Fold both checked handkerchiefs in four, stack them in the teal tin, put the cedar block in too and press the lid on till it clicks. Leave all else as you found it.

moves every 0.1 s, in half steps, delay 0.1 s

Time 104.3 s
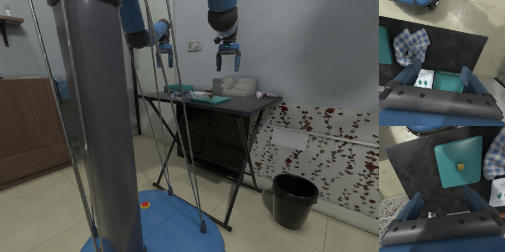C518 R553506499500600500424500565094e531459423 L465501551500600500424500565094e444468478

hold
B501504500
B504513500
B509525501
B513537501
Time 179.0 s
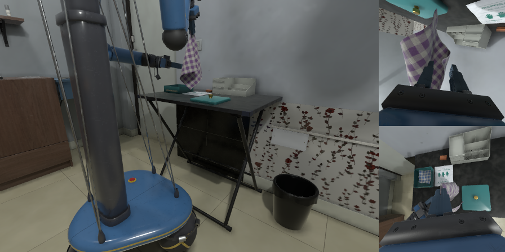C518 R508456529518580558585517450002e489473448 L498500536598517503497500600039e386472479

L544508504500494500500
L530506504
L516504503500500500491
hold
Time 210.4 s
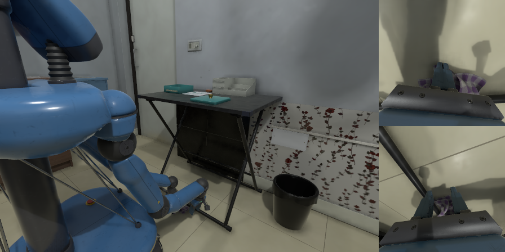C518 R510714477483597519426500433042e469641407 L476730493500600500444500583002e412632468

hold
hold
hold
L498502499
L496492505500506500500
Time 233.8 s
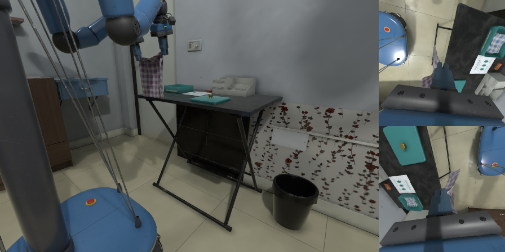C518 R474485484507596527437525426002e452471403 L434490517517597517562476575002e374473459

hold
hold
hold
hold
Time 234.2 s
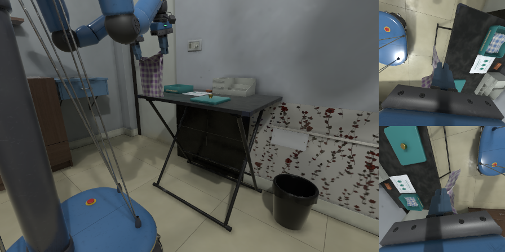C518 R474485484507596527437525426002e453471403 L435490517517597517562476575002e374473459

hold
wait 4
B503500500
B508500500
B513500500
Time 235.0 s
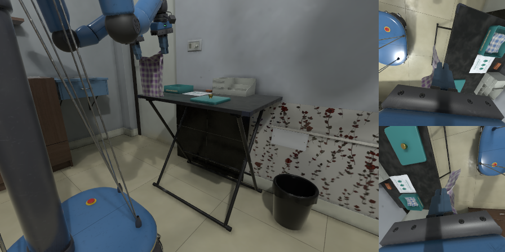C518 R474485485507596527437525426002e453471403 L435490517517597517562476575002e374473460

B518500500
B522500500
B527500501
B530500501
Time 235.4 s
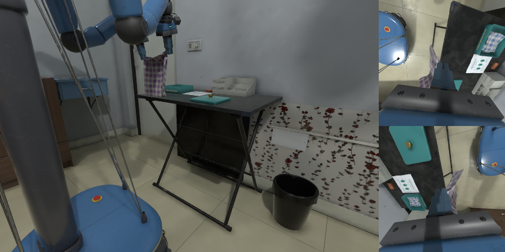C518 R480485491507596527437525426002e458471409 L440490524517597517562476575002e379473465

B532500500
B534500500
B536500501
B537500501
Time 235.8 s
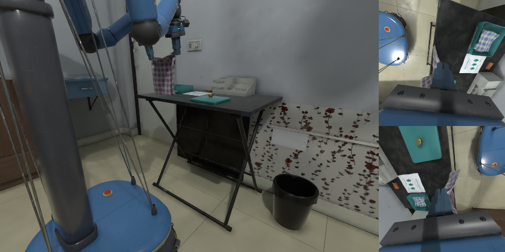C518 R489485503507596527437525426002e467471420 L450490535517597517561476575002e388473476

B537500500
B537500500
B536501501
B533501501
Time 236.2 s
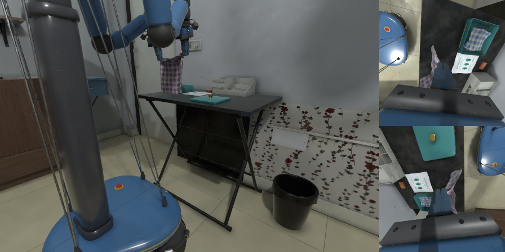C518 R500485516507596527437525426002e477471433 L460490548517597517561476575002e399473489

B530500500
L498498499 B527499500
R499498498 B524500500
B520500500
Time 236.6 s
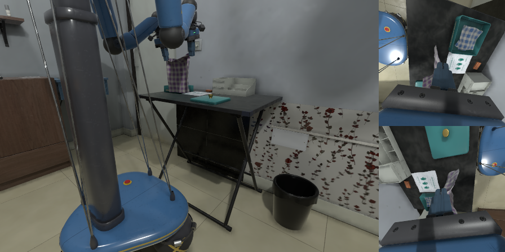C518 R508485526507596527438525426002e486471444 L468490559517597517561476575002e407473500

B515500500
B510500501
hold
hold
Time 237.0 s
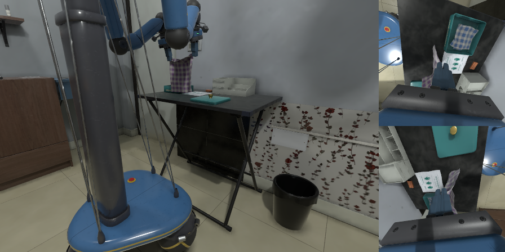C518 R512485532506596527438525426002e491471450 L472490564517597517561476576002e412473506

hold
hold
hold
hold
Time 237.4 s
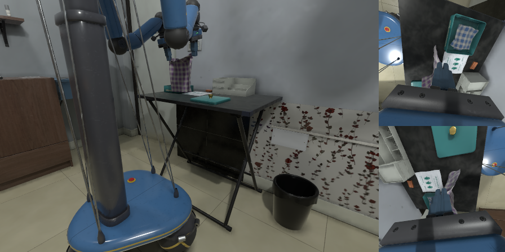C518 R511485531507596527438525426002e490471449 L472490563517597517561476575002e412473505

hold
hold
hold
hold
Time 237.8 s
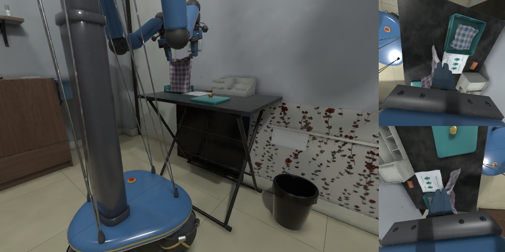C518 R511485531507596527438525426002e491471450 L472490564517597517561476575002e412473505

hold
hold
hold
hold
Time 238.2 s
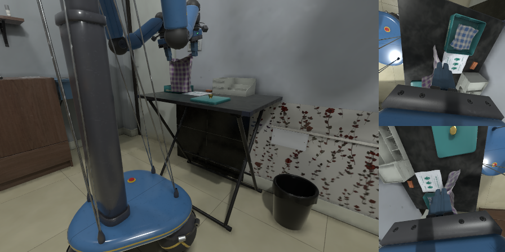C518 R511485531507596527438525426002e491471450 L472490563517597517561476575002e412473505

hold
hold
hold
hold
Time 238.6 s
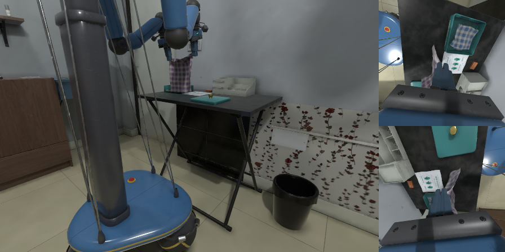C518 R511485531507596527438525426002e491471450 L472490563517597517561476575002e412473505

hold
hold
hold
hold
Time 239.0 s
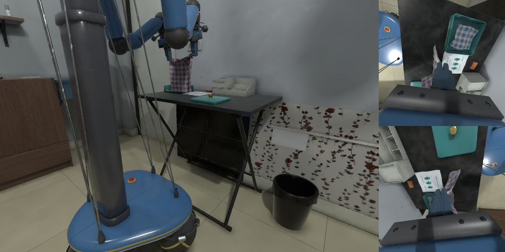C518 R511485531507596527438525426002e491471450 L472490563517597517561476575002e412473505

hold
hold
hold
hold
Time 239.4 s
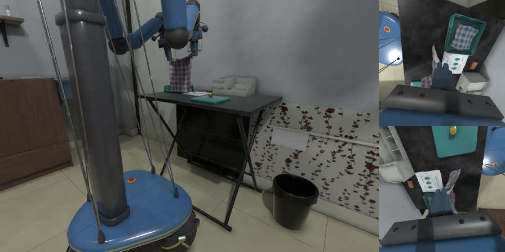C518 R511485531507596527438525426002e491471450 L472490563517597517561476575002e412473505

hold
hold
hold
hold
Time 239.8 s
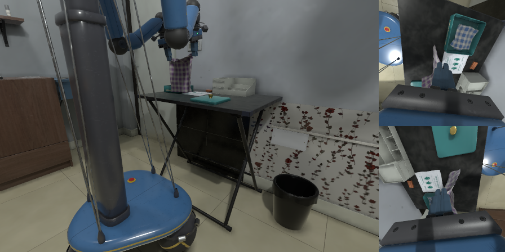C518 R511485531507596527438525426002e491471450 L472490563517597517561476575002e412473505

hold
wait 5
R501500502498496499500 L501500502
R505502506499490498500 L505500506
R508506509497482495500 L507500510496500499500
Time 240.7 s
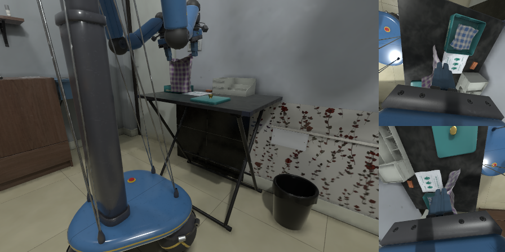C518 R511485531506596526439525425002e491471450 L472490564517597517561476575002e412473506

R511508512494476492500 L511500513
R515510515491474489500 L512500516496502499500
R515510515489474488500 L514500517497502497500
R515510513489474487500 L514502517496502499500
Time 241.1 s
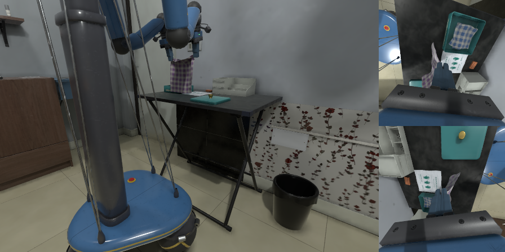C518 R514487534508597523454524415002e492470453 L474490566518597514561478576002e414472509

R517508513489474487500 L514500517496502501500
R517508513487474486500 L512500516496502499500
R515508515487478486500 L512500516
R509506511491484489500 L509500511499500498500
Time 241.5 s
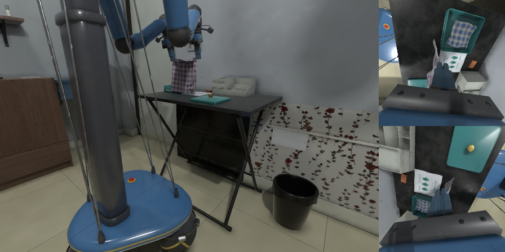C518 R518489537514598515476518405002e492468460 L478491571519598511562480575002e418471513

R507502506494490492500 L505498506499500498500
R504500501 L501498502
hold
hold
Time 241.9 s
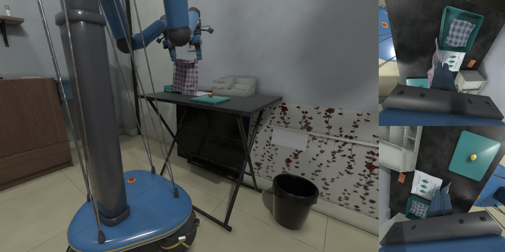C518 R519490539518598512483515403002e492467461 L479491572520597510562480576002e419470514

R500500500500498500500
R500500500
hold
hold
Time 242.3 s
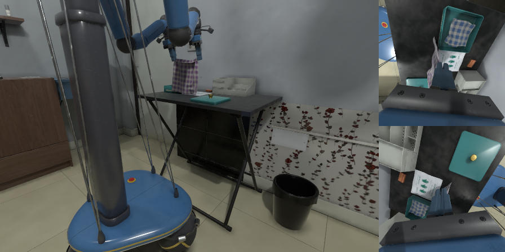C518 R519490538518598512484515403002e492467461 L479491572520597510562479576002e419470514

hold
hold
hold
hold
